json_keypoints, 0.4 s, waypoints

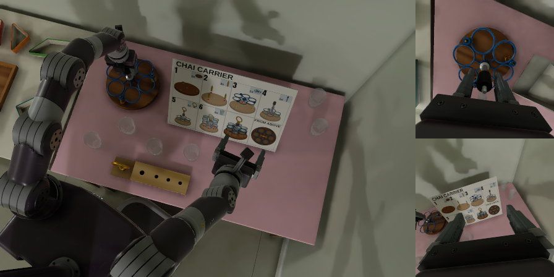R 486 -200 427, 75 14 -64, 18 -98 0, 94. L 550 320 145, 0 0 -100, 46 -89 0, 44. Base. Camera 229 -270 1510, 20 15 -97, 58 -82 0
{"right": {"points": [395.6, -216.9, 504.0, 475.2, -143.9, 426.7, 496.2, -256.0, 426.6]}, "left": {"points": [550.5, 320.1, 264.9, 565.0, 291.5, 144.9, 535.2, 348.5, 144.9]}, "base": [0.0, 0.0, 0.000]}

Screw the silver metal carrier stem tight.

{"right": {"points": [395.4, -217.0, 504.2, 475.0, -144.0, 426.9, 496.0, -256.0, 426.8]}, "left": {"points": [549.8, 320.4, 265.6, 578.6, 306.5, 145.5, 520.0, 333.2, 145.6]}}
